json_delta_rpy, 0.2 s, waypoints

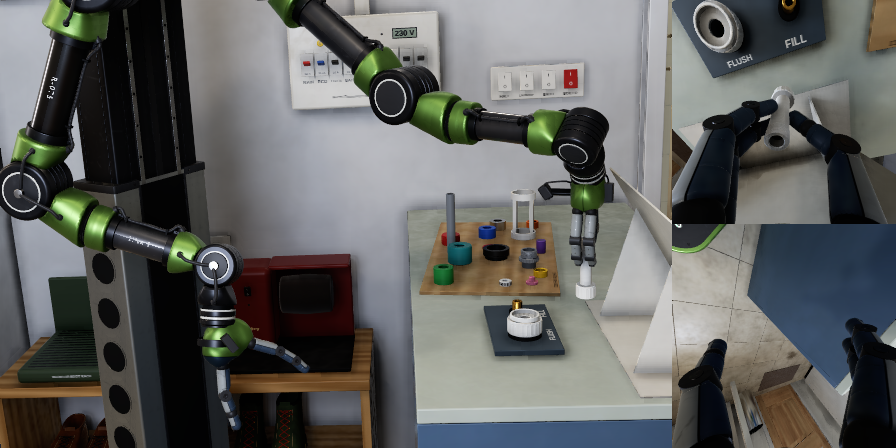R 296 -145 834, 47 28 -83, 42 76 50, 126, tips 0 -75 146, 12 74 147, -12 74 147. L 702 270 1016, 0 0 -100, -15 99 0, 9, tips 0 12 145, 12 -15 146, -12 -14 146. Base. Camera 1228 -1220 1500, -56 79 -26, 82 57 -5

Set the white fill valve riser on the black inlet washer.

{"right": {"position": {"x": 1.6, "y": 0.3, "z": -0.5}, "rotation": {"roll": 0.3, "pitch": 0.1, "yaw": -0.2}, "thumb": {"thumb_x": 0.0, "thumb_y": 0.1, "thumb_z": 0.0}, "index": {"index_x": 0.0, "index_y": -0.1, "index_z": 0.0}, "middle": {"middle_x": 0.0, "middle_y": -0.1, "middle_z": 0.0}}, "left": {"position": {"x": 2.2, "y": 0.4, "z": -1.6}, "grip": 0.00, "thumb": {"thumb_x": 0.0, "thumb_y": -10.7, "thumb_z": -4.7}, "index": {"index_x": 0.0, "index_y": 9.6, "index_z": -3.8}, "middle": {"middle_x": 0.0, "middle_y": 8.7, "middle_z": -3.6}}, "base": {"forward": -46.9, "left": -8.8, "turn_left": 0.0}}
